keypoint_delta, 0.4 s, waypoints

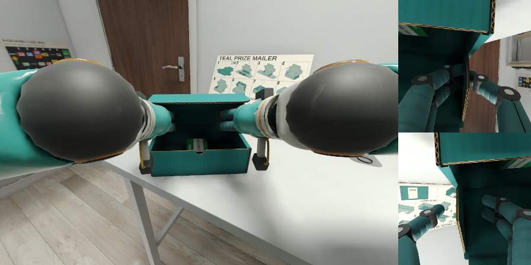R 96 136 326, -7 42 91, -100 -3 -6, 54, tips 0 -38 145, 12 33 147, -12 33 147. L -101 137 316, -9 42 90, -99 2 -10, 0, tips 0 9 145, 12 -5 145, -12 -6 146. Base. Head -3 27. Camera 251, 0 45 89, 100 0 0

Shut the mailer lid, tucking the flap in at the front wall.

R501496491505500500496500500t500501500i500503500m500503500 L500501501499500500499500500t500487494i500510495m500509496 B500500500
